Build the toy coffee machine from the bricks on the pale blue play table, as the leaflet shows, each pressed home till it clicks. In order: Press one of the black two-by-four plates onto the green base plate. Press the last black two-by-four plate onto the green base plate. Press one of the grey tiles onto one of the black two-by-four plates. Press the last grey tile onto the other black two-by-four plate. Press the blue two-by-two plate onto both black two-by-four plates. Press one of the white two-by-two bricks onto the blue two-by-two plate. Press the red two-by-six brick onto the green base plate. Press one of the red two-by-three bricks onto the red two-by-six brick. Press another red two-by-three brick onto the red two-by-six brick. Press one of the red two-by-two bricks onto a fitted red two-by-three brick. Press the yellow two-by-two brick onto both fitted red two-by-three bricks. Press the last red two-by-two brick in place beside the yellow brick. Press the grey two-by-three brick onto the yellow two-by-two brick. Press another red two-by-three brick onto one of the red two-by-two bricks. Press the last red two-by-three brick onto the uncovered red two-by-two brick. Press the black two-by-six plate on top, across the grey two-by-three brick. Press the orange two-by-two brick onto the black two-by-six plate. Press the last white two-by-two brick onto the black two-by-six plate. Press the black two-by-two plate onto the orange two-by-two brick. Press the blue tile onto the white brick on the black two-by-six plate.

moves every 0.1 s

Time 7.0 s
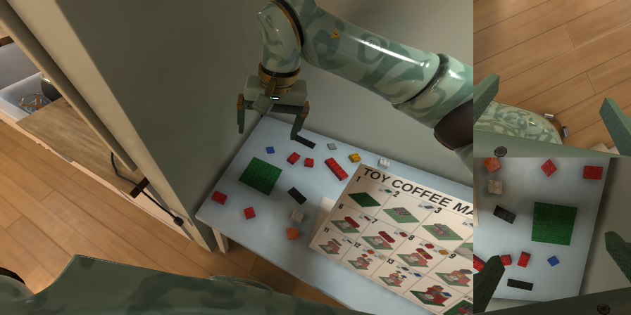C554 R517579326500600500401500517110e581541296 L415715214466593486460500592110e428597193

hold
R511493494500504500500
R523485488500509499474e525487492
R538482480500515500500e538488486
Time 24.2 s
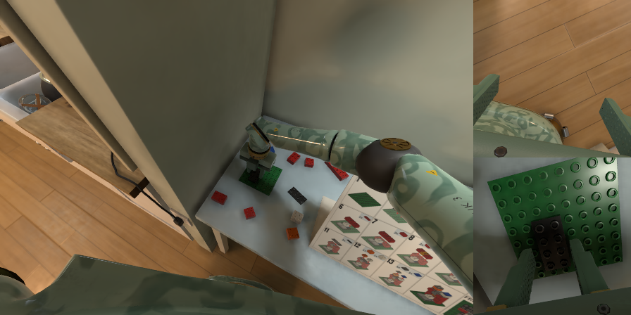C554 R516648340500600500586500449039e564565294 L415715214466593486460500592110e428597193

hold
hold
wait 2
R500501500
R500503500
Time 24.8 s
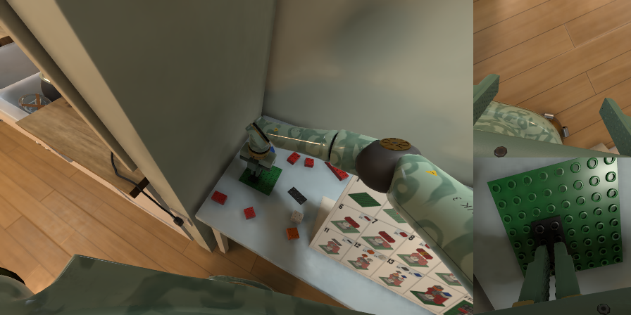C554 R517648341500600500586499449007e564566293 L415715214466593486460500592110e428597193

R500504499
R500504499
R500504500
R500505500
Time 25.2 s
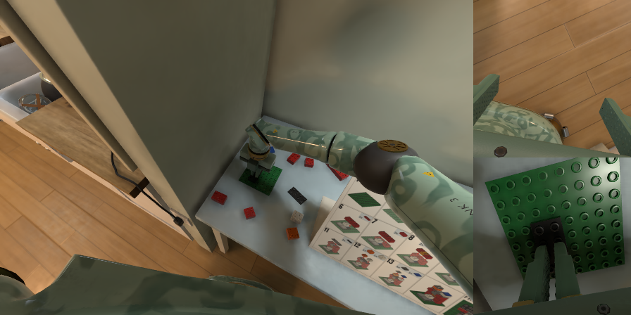C554 R516649341500600500586500449007e563566293 L415715214466593486460499592110e428597193

R500507500
R501509500
R501510499
R501511499
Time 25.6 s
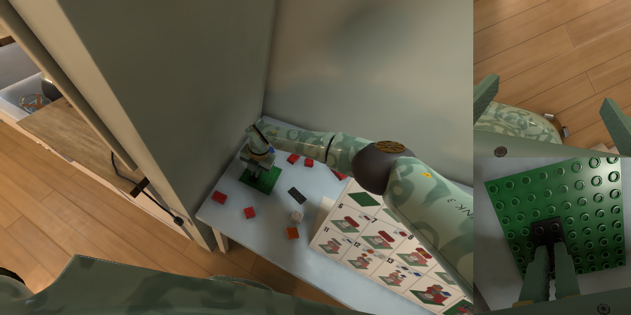C554 R516650341500600500586500449007e563567293 L415715215466593486460499592110e428597193

hold
hold
R501499499
R501491499
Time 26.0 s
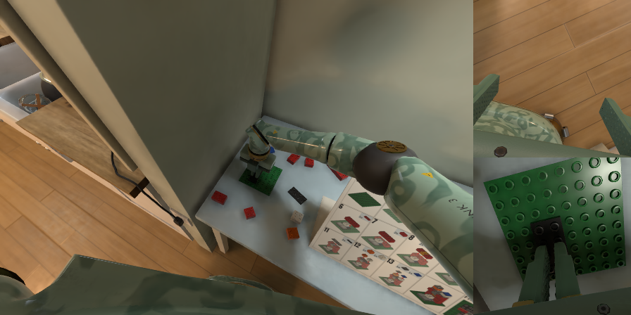C554 R517649340500600500586499449007e563567293 L415715214466593486460500592110e428597193

R500489500
hold
R500498500
hold
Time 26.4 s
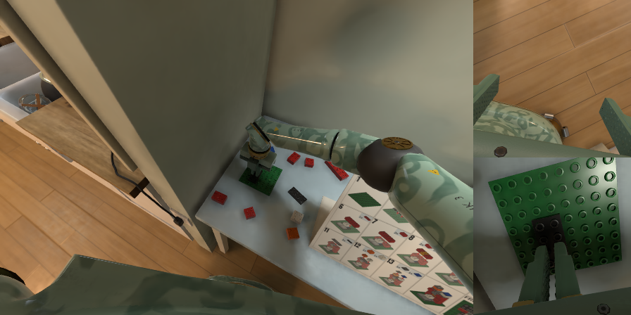C554 R517647340500600500586499449007e564565294 L415714214466593486460500592110e428597193

hold
hold
R500499500e499496502
Re497489504
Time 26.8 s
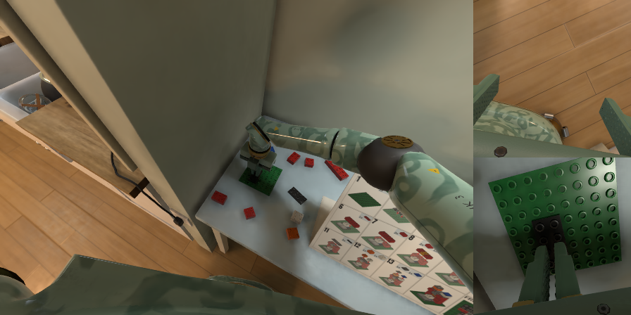C554 R517647340500600500586500449007e564564294 L415714214466593486460500592110e428597193

Re495484506
Re494483506
Re493483506
R500499500
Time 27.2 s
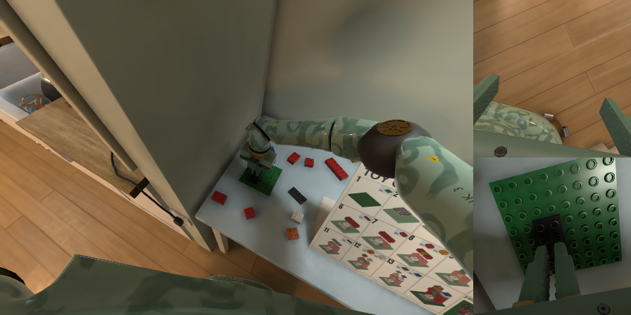C554 R517647340501600500586499449007e562558296 L415714214466593486460500592110e428597193

hold
hold
R505489498501501500500e509487503
R511479495503503499540
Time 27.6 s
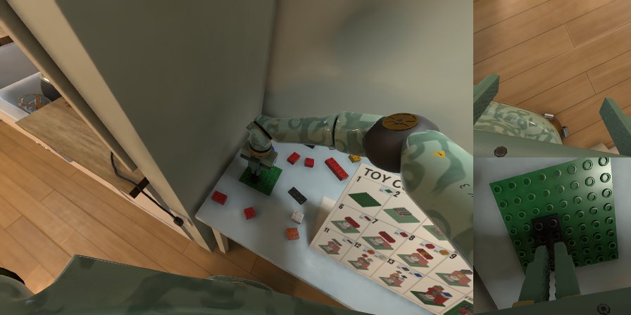C554 R518644340501600501585500448008e563555297 L415714214467593486460500592110e428597193

R526476488505507497540
R539482480507511495540
R548489475508514494536
R550496474509515493500
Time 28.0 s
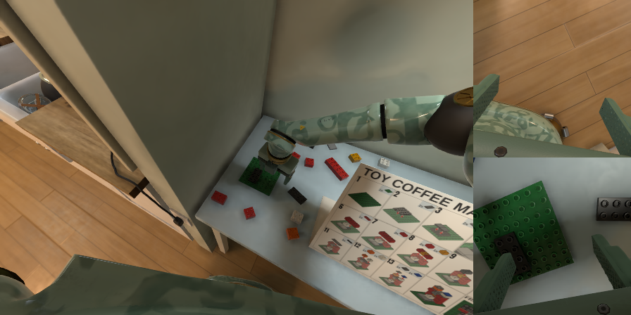C554 R534637331509599511576501435084e579543296 L414714214466593486460500592110e428597193

R550501474508514492500
R548506475507514491500
R538515480505511493500
R526523486504508495500
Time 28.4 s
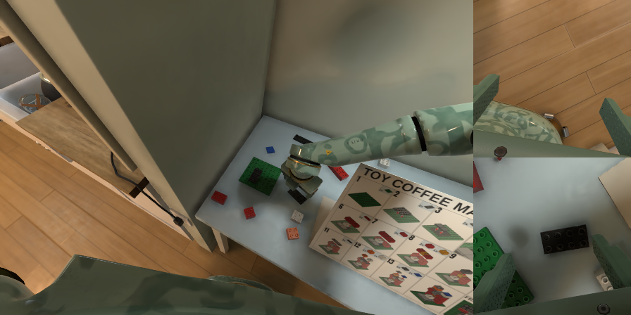C554 R552642322521596518563501422084e590541292 L414714214466593486460499592110e428597193

R514525492
R505522497
R501513500
hold
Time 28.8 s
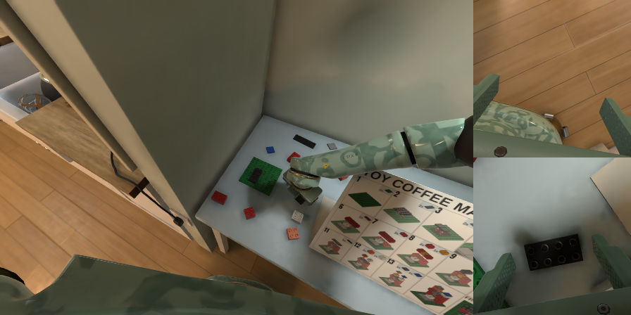C554 R554649321523596518561500421084e590547292 L415714214466593486460500592110e428597193

hold
R499499499
R499500499
R497504498
R496508498
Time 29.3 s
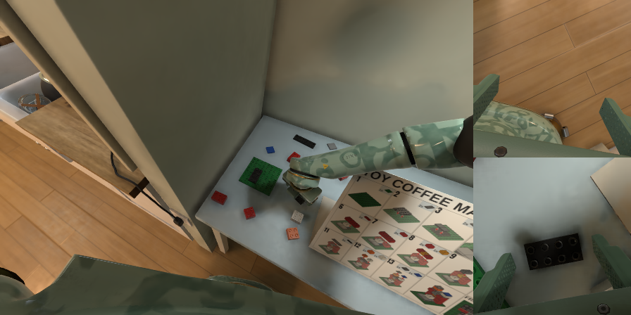C554 R554650321523596518561500421084e590548292 L415714214466593486460500592110e428597193

R497509498
R499508499
hold
hold
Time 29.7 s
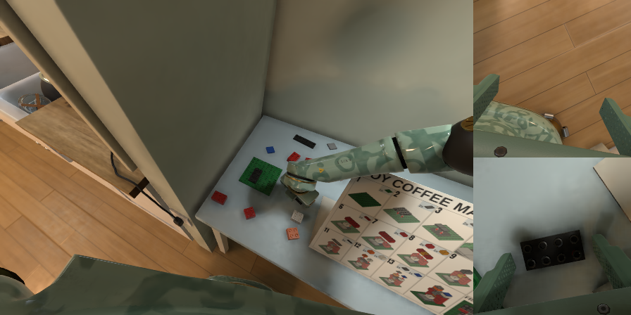C554 R553653320523596518561500421084e589550292 L415714214466593486460500592110e428597193

hold
R500500500500500500492
hold
R500500499500500500492
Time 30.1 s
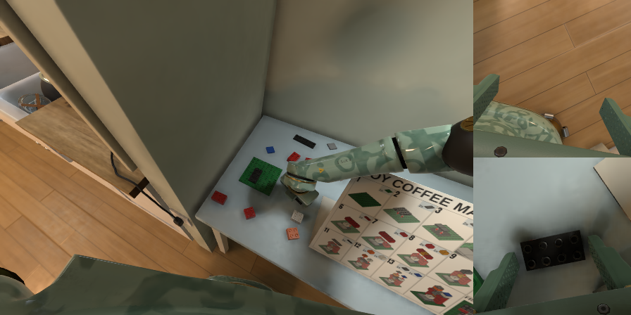C554 R553653320523596518561500421071e589550292 L415714214466593486460500592110e428597193

R500500499500500500492
R500500500500500500492
R500500500500500500492
R500499500500500500492
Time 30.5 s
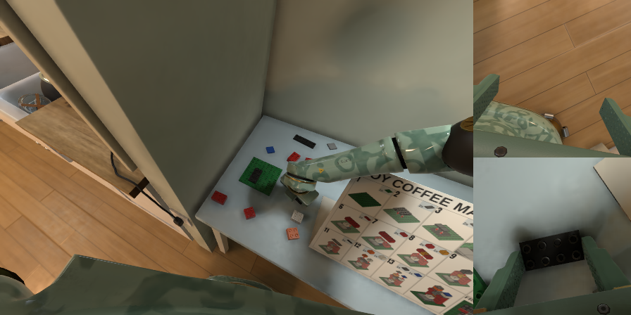C554 R553653320523596518561500421063e589550292 L415714214466593486460500592110e428597193

hold
R500500500500500500492
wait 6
R500500499
hold
hold
hold
R500494500
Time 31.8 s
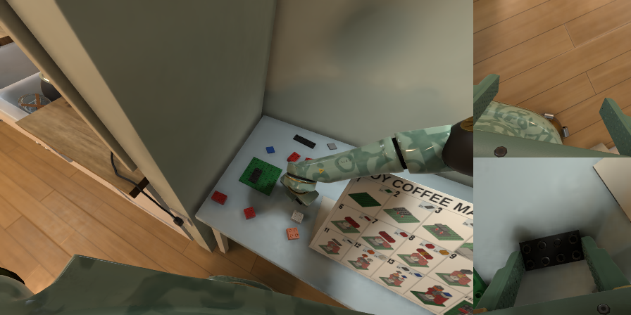C554 R553653320523596518561500421063e589550292 L415714214466593486460500592110e428597193

R499487501500501500500e499488502
R494479503500507500500
R489476506500514499500
R483483509499521499500
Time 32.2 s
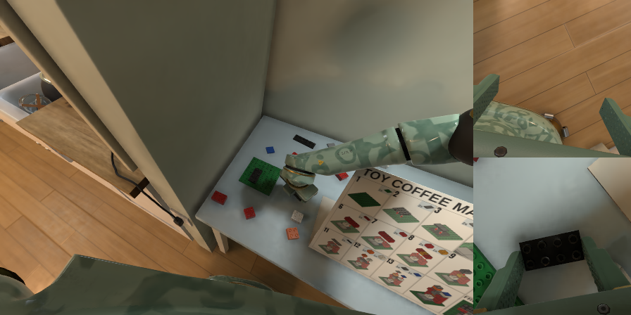C554 R551646322525595516553500415063e587546293 L415715214466593486460499592110e428597193

R478492512500526500500
R476499513500529500500
R475501514501529500500
R474502513501529500500
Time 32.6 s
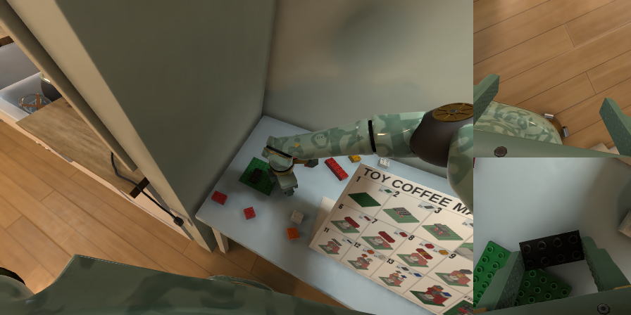C554 R541644327529595504515500401063e576550296 L415715214466593486460500592110e428597193

R475501513500528500500
R475498514500529500500
R475497514501528500500
R476499512501525500500
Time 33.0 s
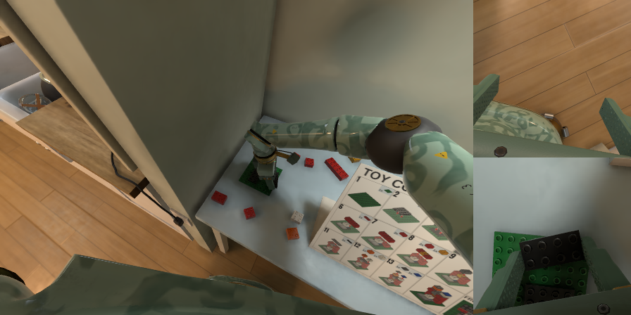C554 R530644333529595491473499404063e562556297 L415715214466593486460500592110e428597193

R480502510501521500500
R486507507501516500500
R491510505501511500500
R495507503
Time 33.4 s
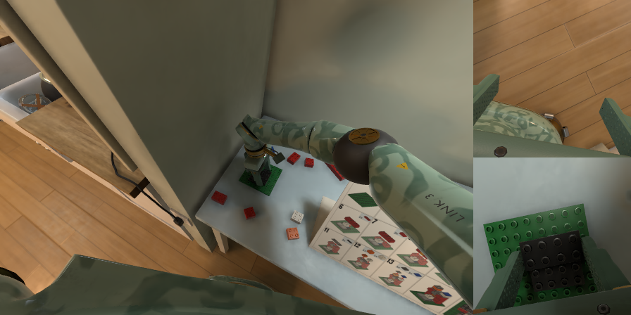C554 R524647336526595485450500413063e551561295 L415715214466593486460500592110e428597193

hold
R500500500500500500500
hold
hold
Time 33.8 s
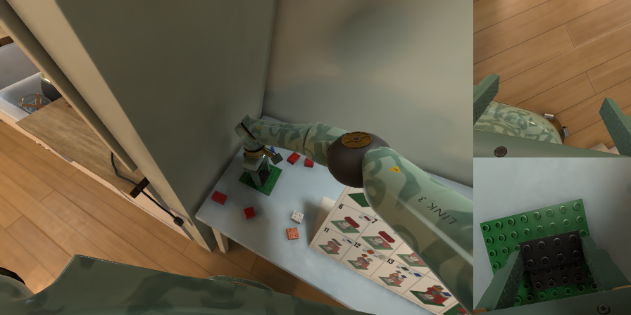C554 R523648336526595485449500414063e550562294 L415715214466593486460500592110e428597193

hold
R501503500500499500490
R502506501
R501507501
R501505500
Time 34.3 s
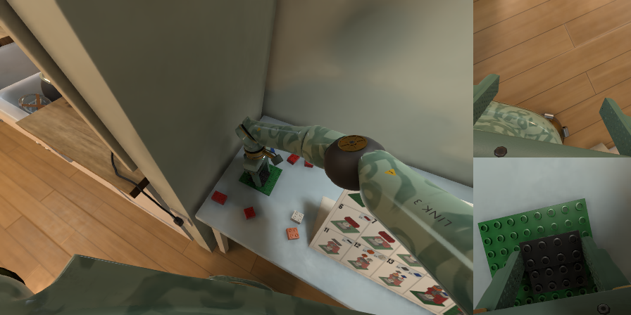C554 R523650337526595485450500414063e548564294 L415715214466593486460500592110e428597193

R500503500
R500503500
R500503500
R500502500
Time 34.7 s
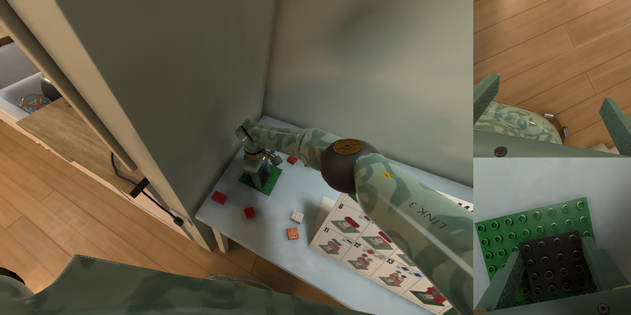C554 R524651337526595485450500414063e547565293 L415715214466593486460500592110e428597193

hold
R500501500500500500510
R500501500500500500508
hold
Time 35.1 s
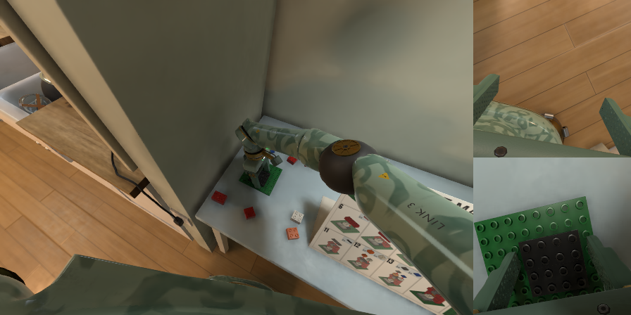C554 R524651337526595485450500414073e547565293 L415715214466593486460500592110e428597193

hold
R500500499
R500493499
R501486500501500501500
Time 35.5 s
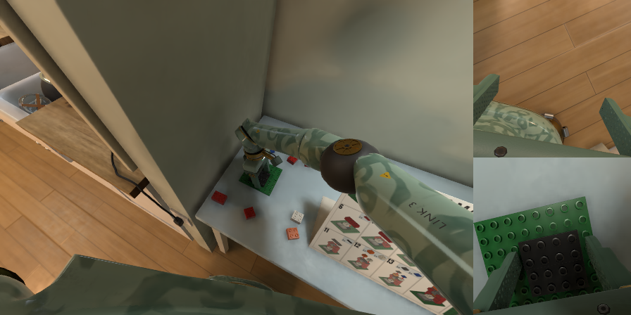C554 R523650336526595485450500414071e548564293 L415715214466593486460500592110e428597193

R504489499503500505500
R506497497505500509500
R504502498506500512500
R501501499507500512500
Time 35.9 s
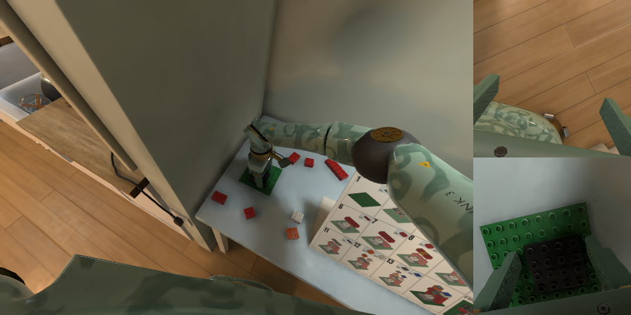C554 R525648336515598491450500413071e562561295 L414715214466593486460500592110e428597193

R497501501507500512500
R495501502506500512500
hold
R499500501501500503500
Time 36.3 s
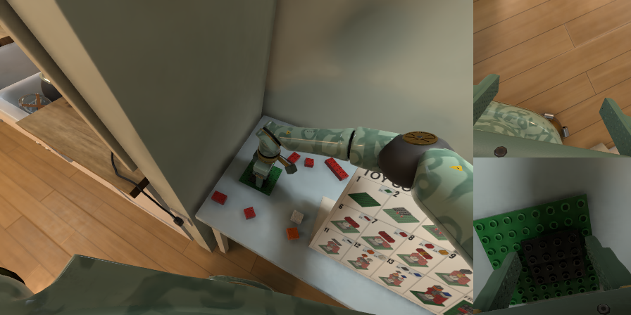C554 R524648337501600500450500413071e572562294 L414715214466593486460500592110e428597193

hold
R500500500500500500460
R501500499500500500460
R500500499500500500460
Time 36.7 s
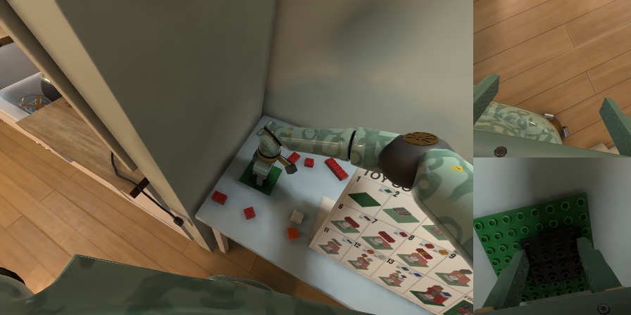C554 R524648337500600500450500413038e573562294 L415715214466593486460500592110e428597193

R500500500500500500471
hold
hold
hold
R500502500
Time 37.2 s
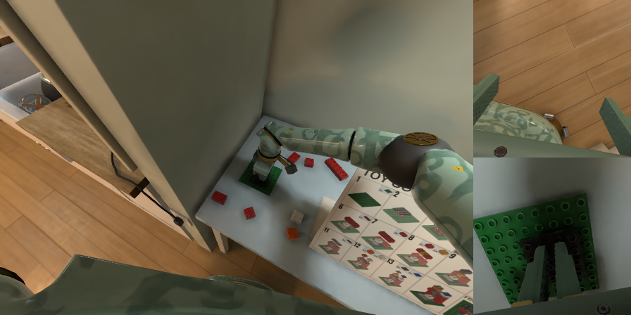C554 R524648337500600500450500413009e573562294 L415715214466593486460500592110e428597193

R500504500
R500505499
R500504499
R500506499
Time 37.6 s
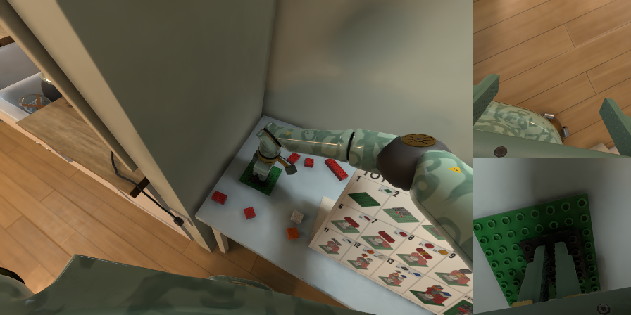C554 R524649337500600500450500413009e572563294 L415715215466593486460499592110e428597193

R500508499
R500510499
R500511499
R500511499
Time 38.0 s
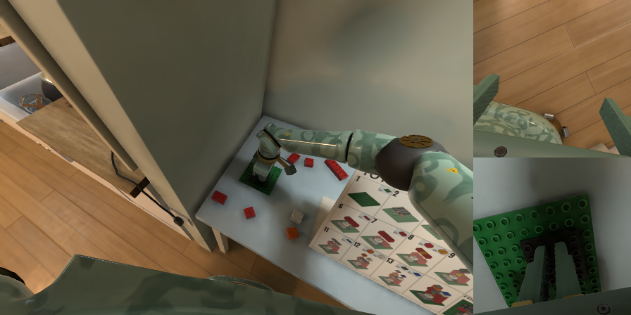C554 R524650337500600500450500413009e572564294 L415715215466593486460499592110e428597194

R500511499
hold
hold
R500501499
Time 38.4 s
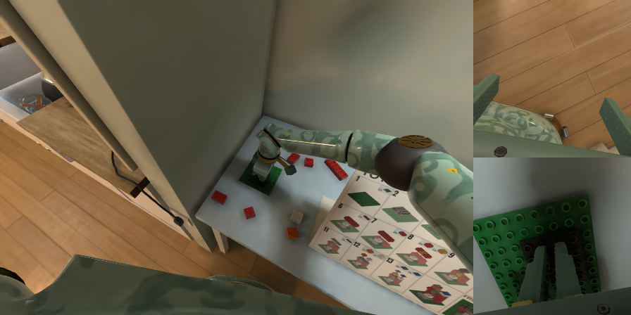C554 R524650337500600500450500413009e572564294 L415715215466593486460499592110e428597194

R501489499500500500540
R506474499500500500540
R512462498500499499539
R520455496499499498500
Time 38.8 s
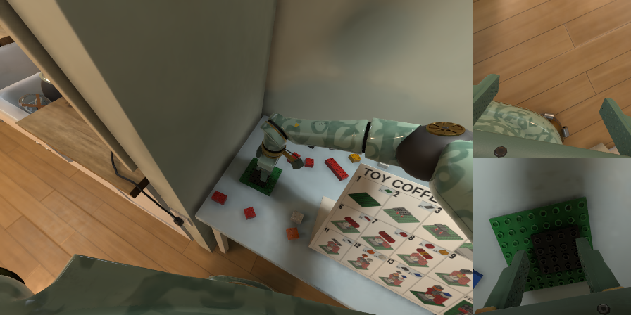C554 R527639336501600500451501413052e577557294 L415715214466593486460500592110e428597193

R528451496498499498500e530462499
R534450495498498498500e533460495
R537451493498498498500
R538452493498498497500
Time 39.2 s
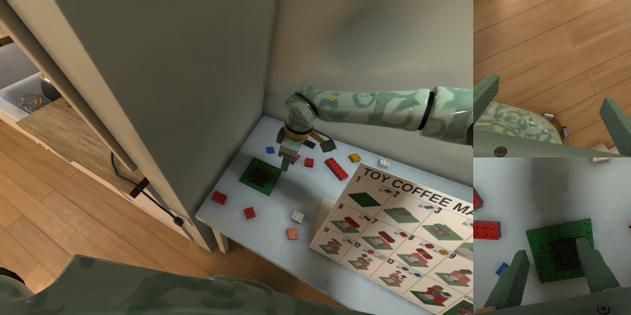C554 R541618334504600499453501412052e591542292 L415715214466593486460500592110e428597193

R539454494498498497500
R539454494498497497500
R540453493498497497500
R541453493497498497500
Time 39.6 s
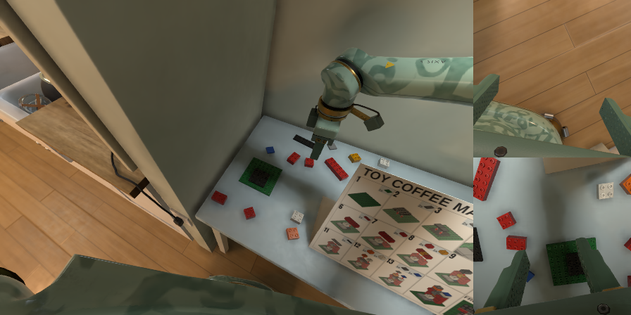C554 R558599331508600497456501410052e602528285 L415715214466593486460500592110e428597193

R541454493497498497500
R541456493498498497500
R541458493498498497500
R539467494498498497500
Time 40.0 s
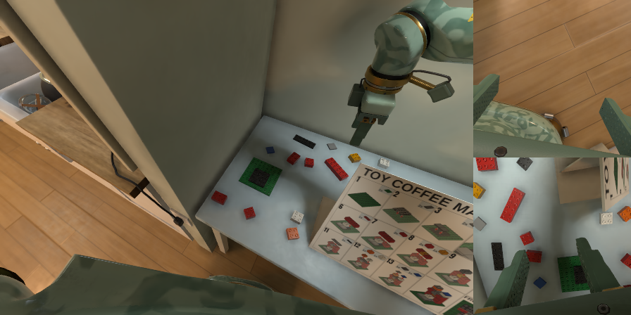C554 R575581328512599495459500409052e611517276 L415715214466593486460499592110e428597193

R533479495499498497500
R519490497
hold
hold
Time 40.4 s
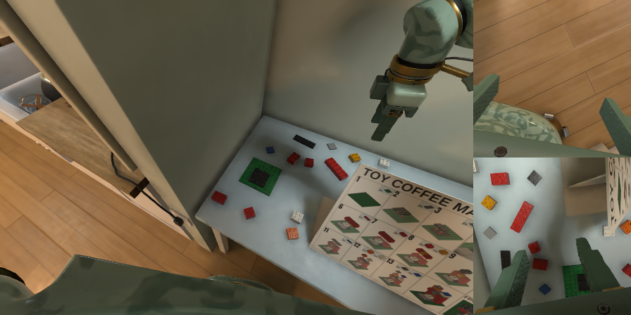C554 R581578327513599494460500408052e614514271 L415715214466593486460500592110e428597193

hold
B501499504
B503495515
B506491531
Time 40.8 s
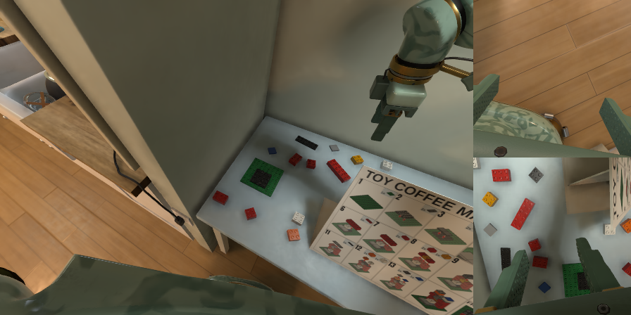C554 R581578327514599495460500408052e614514270 L415715215467593486460500592110e428597194

B509486547
B512483560
B514481567
B515480571
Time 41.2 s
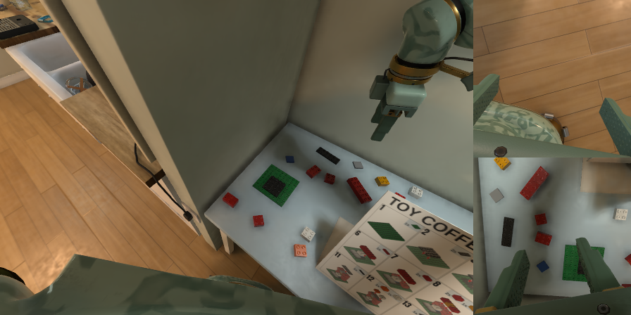C554 R581578327514599494460500408052e614514268 L415715214466593486460500592110e426597194

B514480569
B513481564
R500499499 B511484555
B508488542
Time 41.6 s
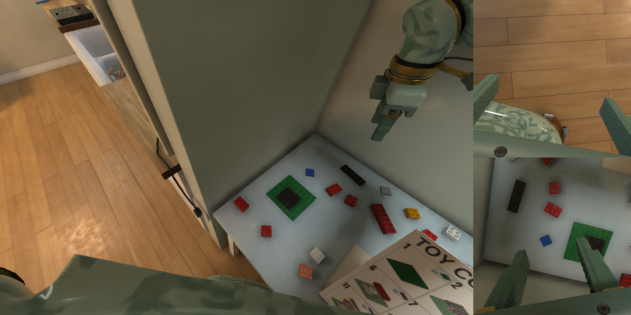C554 R581578327514599494460500408052e614514269 L414715214466593486460499592110e427597194

B505493526
hold
hold
hold
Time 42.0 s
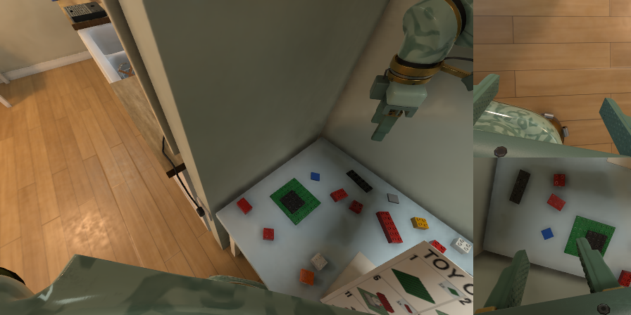C554 R581578327514599494460500408052e614514271 L415715214466593486460499592110e428597193

hold
hold
R512500498499499499500
R525504495
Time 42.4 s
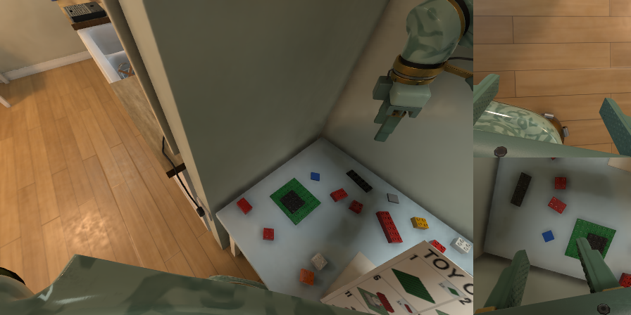C554 R585578327515599494461500408052e615513270 L415715214467593486460500592110e428597193

R536520494499498498500
R542536493499497497500
R544546492499497496500
R544549492499498497500
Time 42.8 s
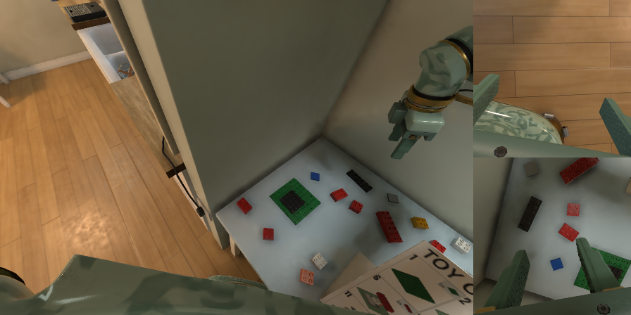C554 R602593324519598493464500407052e621520265 L415715214466593486460500592110e428597193

R542549492499498497500
R542549493499497496500
R541549493499497496500
R540550493499498497500
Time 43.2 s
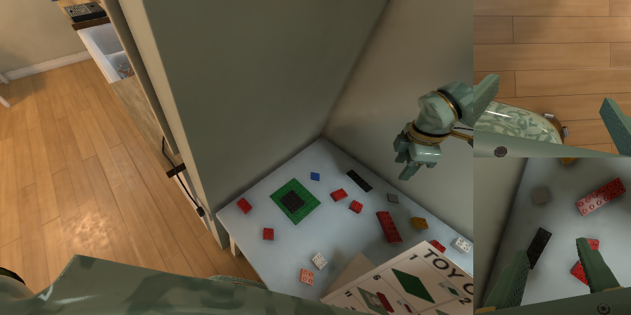C554 R619615321523597491467499405052e625531262 L415715214466593486460500592110e428597193

R540550493500498497500
R539550494500497497500e499524501
R534547494500498497500
R528543496500498498500
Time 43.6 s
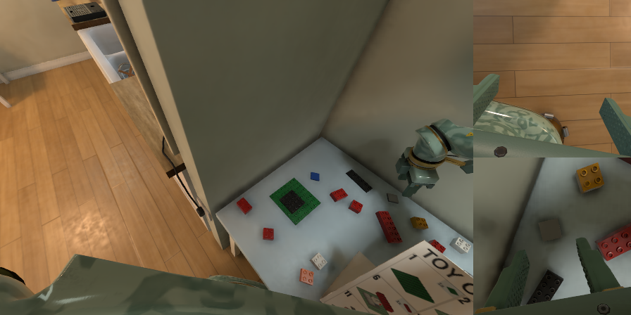C554 R635635318527596491470499405052e624542263 L415715214466593486460500592110e428597193

R518536497
R510530499501499499500
R503525500
R500521500
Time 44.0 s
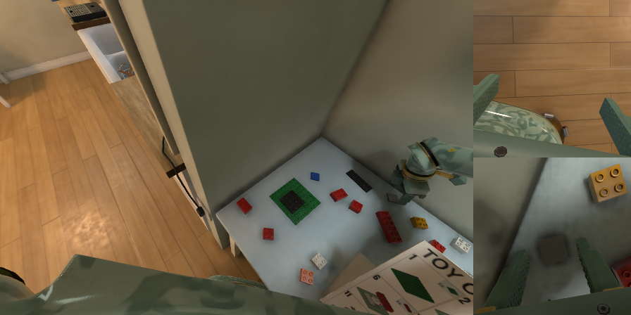C554 R639648318528596491471500404052e622550265 L415715214466593486460500592110e428597193

R500513500
hold
hold
hold
hold
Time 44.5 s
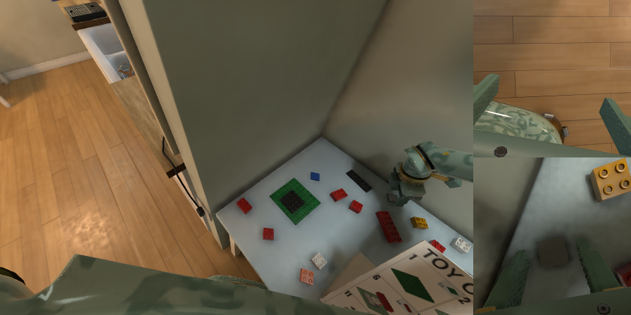C554 R639650318528596492471500404052e621553266 L415715214466593486460500592110e428597193

R498503501
R496507502499500499500
R497508501
R499506500500500500500
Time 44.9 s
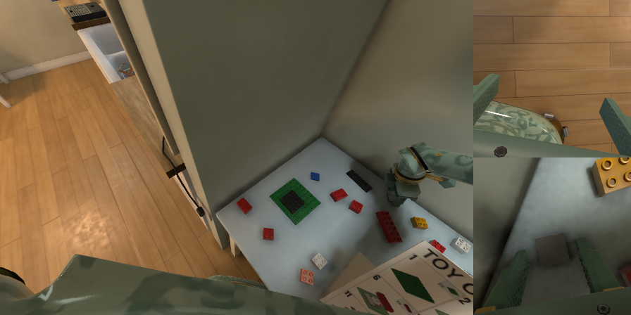C554 R638653318529595491471500404052e619555267 L415715214466593486460500592110e428597193

R500503500
R500501500
hold
R500500500500500500492
hold
